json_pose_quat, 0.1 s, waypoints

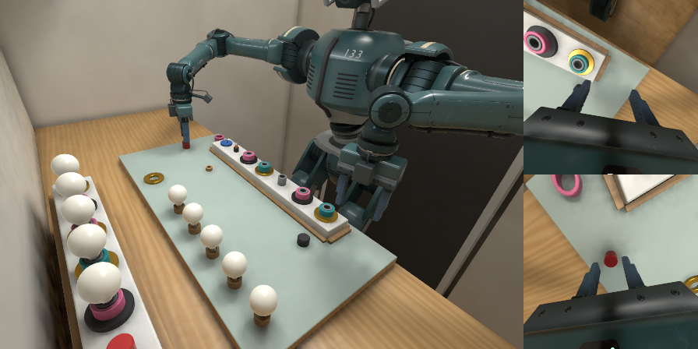R 434 -335 889, 0 0 -100, 26 96 0, 40. L 331 298 949, 0 0 -100, -26 97 0, 70. Base. Camera 775 523 1287, -54 -66 -52, -80 60 5
{"right": {"position": [0.434, -0.335, 0.889], "rotation": [0.001, 0.133, 0.991, -0.001], "gripper": 0.040}, "left": {"position": [0.331, 0.298, 0.949], "rotation": [0.000, -0.130, 0.991, 0.002], "gripper": 0.070}, "base": [0.000, 0.000, 0.000]}

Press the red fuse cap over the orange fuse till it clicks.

{"right": {"position": [0.433, -0.334, 0.874], "rotation": [-0.001, 0.131, 0.991, 0.002]}, "left": {"position": [0.331, 0.298, 0.948], "rotation": [0.003, -0.127, 0.992, 0.002]}, "base": [-0.001, 0.000, 0.000]}
